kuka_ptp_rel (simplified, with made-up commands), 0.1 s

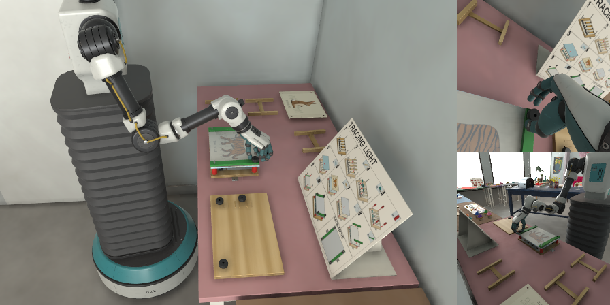R joints 12 11 100 -4 -78 25, 493 -335 78, -1 0 -100, 91 -42 -1, 32, tips 9 20 125, 24 67 125, 6 66 125, -10 40 66, -21 39 59. Torso joints 446. Base. Camera 145 -1298 906, 19 76 -62, 97 -23 1

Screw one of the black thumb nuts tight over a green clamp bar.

PTP_REL {A1 -2.18, A2 1.73, A3 2.46, A4 1.98, A5 -0.13, A6 0.12}
GRIP(25.4)
